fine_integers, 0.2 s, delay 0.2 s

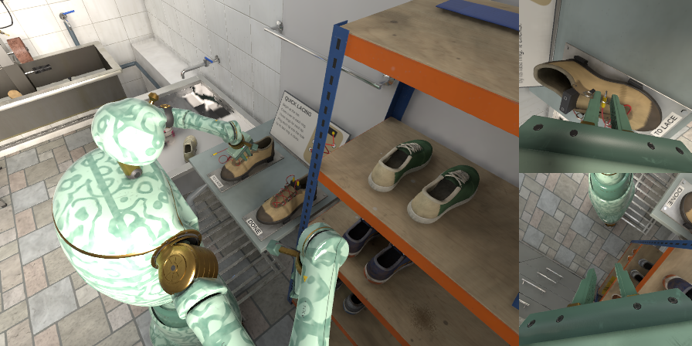R 236 -423 288, -12 12 -99, 71 71 0, 34. L 497 176 107, 37 9 -93, -91 -16 -38, 18. Base. Camera 29 -574 974, 39 54 -74, 80 -60 -2
23620,-42258,28752,-11375,-27544,-909,3400,49715,17565,10663,-21579,18007,-3303,1781,0,0,0

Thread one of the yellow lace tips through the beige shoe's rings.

23620,-42149,28763,-11315,-27536,-977,3400,50276,16915,9485,-21625,18091,-3553,1781,21,4,-6
